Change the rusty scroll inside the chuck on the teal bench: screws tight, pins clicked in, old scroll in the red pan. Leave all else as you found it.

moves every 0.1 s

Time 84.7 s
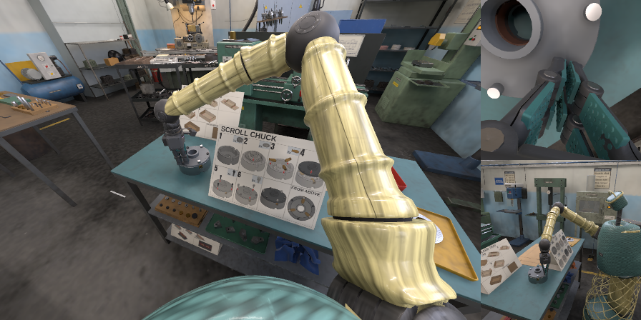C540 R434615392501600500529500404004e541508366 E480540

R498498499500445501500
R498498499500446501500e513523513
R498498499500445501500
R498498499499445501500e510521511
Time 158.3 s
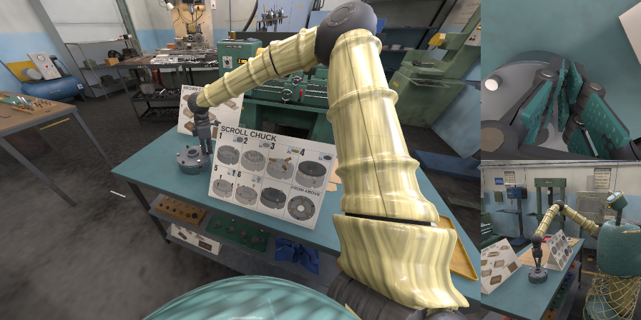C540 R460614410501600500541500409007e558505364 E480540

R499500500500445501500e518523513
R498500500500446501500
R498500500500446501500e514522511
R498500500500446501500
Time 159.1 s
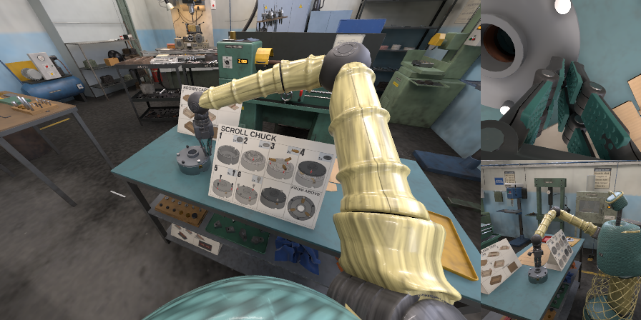C540 R460614410500600500590500543007e568521372 E480540

R498500500500468501512e506513505
R498500500500493500500
R499500500500519500500
R500499500500539500500e496488495
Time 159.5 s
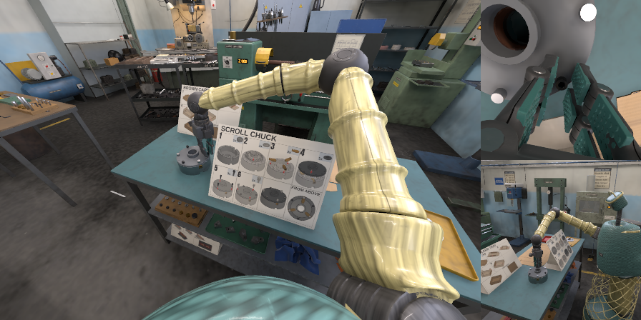C540 R459615410500600500584500555019e568522373 E480540

R501499499500549500500
R500500500500553500500e493483493
R499500500500553500500
R499499500500553500500e490482492
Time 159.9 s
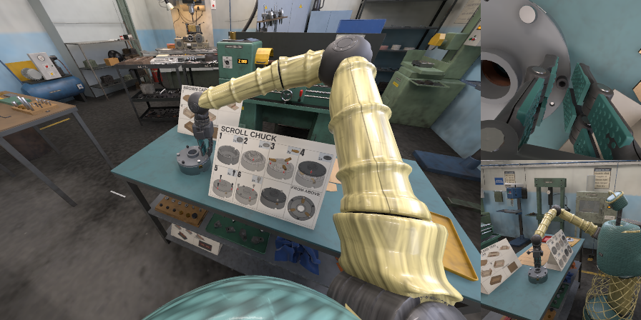C540 R459615410500600500598500482019e565516370 E480540

R500499499500553500500
R500499499500554500500e488481490
R500500500500554500500
R500500500500554500500e485480489
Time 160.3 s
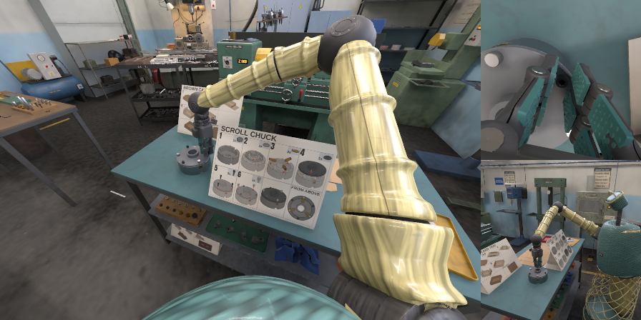C540 R459615410500600500555500416019e560507366 E480540

R500499500500553500500
R500499499500552500500
R500499500500551500500e481480486
R500499500500545499500
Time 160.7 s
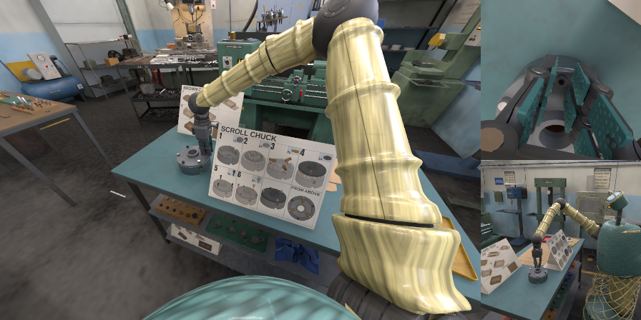C540 R459614410499600501480501402019e552498360 E480540

R500500500499532499488
R500500500500506500500
R500500500500480500500e511509507
R499500500500461500500
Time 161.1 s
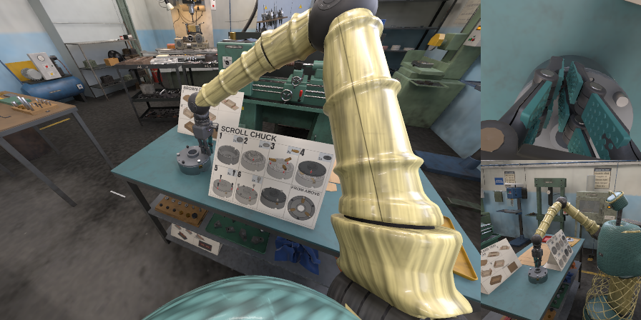C540 R460614410500600501461501408008e550497359 E480540

R499500500500450500500
R499500500500446501500e523524515
R499500500500445501500
R499500500500446501500e519523514
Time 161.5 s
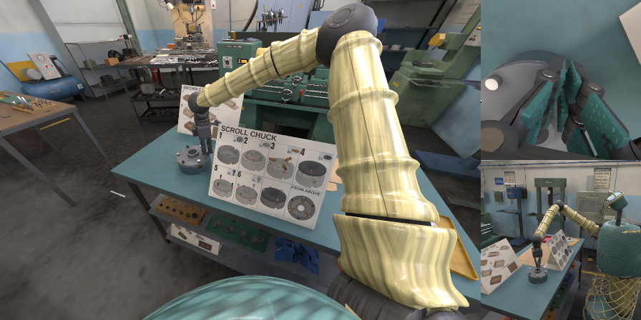C540 R459614410500600500541500409005e558505365 E480540

R498499500500446500500
R498499500500445500500e515523512
R498499500500446501500
R499499500500446501500
